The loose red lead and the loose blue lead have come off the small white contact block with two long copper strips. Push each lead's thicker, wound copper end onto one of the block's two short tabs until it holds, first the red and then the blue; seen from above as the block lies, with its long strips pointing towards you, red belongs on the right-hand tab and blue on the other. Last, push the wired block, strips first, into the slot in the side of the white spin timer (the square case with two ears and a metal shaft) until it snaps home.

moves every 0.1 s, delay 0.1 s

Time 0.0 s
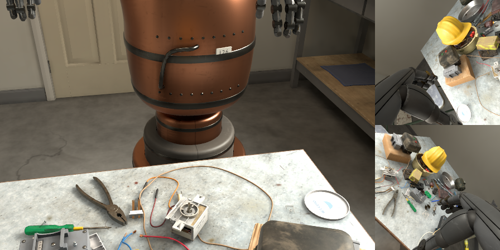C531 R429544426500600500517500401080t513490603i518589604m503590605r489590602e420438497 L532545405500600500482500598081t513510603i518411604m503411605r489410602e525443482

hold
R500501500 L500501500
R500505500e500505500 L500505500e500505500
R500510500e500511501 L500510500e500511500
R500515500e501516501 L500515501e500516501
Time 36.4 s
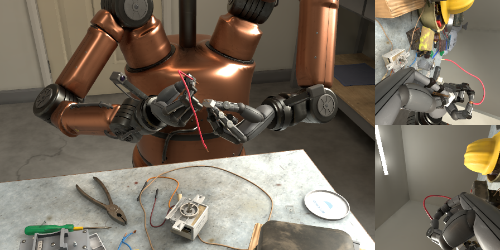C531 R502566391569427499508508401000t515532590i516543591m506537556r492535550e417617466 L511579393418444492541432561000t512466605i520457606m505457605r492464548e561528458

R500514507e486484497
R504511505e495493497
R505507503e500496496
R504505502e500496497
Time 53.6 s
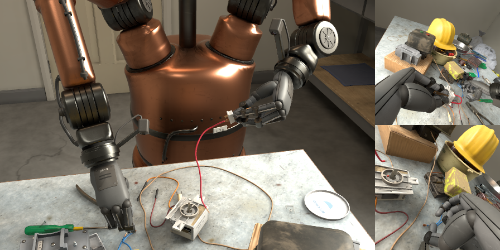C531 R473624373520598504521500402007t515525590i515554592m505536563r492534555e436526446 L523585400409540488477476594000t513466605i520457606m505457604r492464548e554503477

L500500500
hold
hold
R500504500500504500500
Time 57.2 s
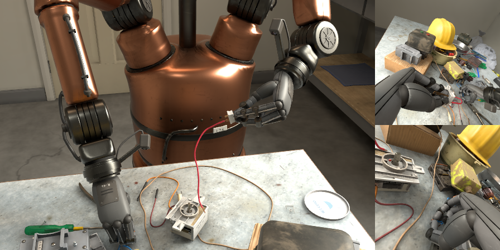C531 R473632372520598505520500402000t515531590i516544592m505536563r492534555e437531443 L523585400409540488477476594000t513466605i520457606m505457605r492464548e554503477

R500501501t500504498m500500497
R500501501m500500497r500500497
Rm500500497
Rm500500497r500500498
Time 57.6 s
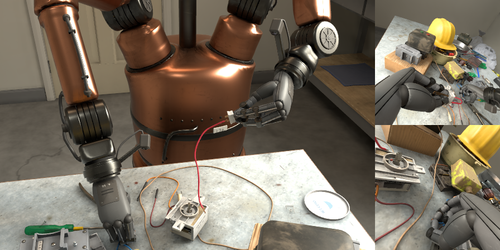C531 R473632372520598504520500402000t515531590i516543591m505536560r492534553e437531443 L523586400409540488477476594000t513466605i520457606m505457605r492464548e554503477

Rr500500498
Rm500500497r500500498
Rr500500498
Rr500501498
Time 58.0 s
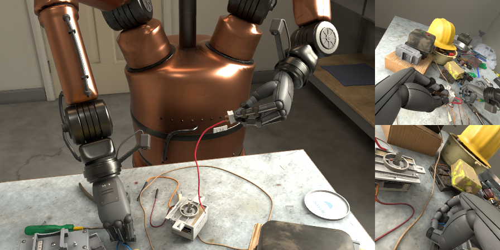C531 R473632372520598504520500402000t515532590i516543591m505536557r492534551e437531443 L523586400409540488477476594000t513466605i520457606m505457605r492464548e554503477

hold
Rm500501499
hold
R500500500m500501499r500501499 Lt502493497i499502499m499504497
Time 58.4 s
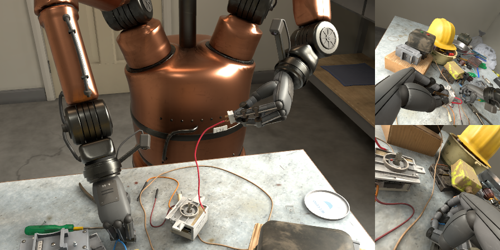C531 R473632372520598504520500402000t515532590i516543591m505536555r492535549e437531443 L523586400409540488477476594000t513466605i520457606m505457605r492464548e554503477

R500497500
R500494500t500503499
R500491500t500502500i500498499m500500501
R500489500r500499501
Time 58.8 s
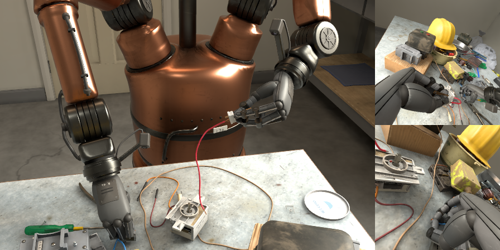C531 R473630372520598505520500402000t515532590i516543592m505537554r492536548e437530444 L523586400409540488477476594000t513466604i520456606m505458604r492464548e554503477

R500488501t500502499m500500502r500499502 Lt501493498i500503499m500503499
R500488501
R500488500
R500490500
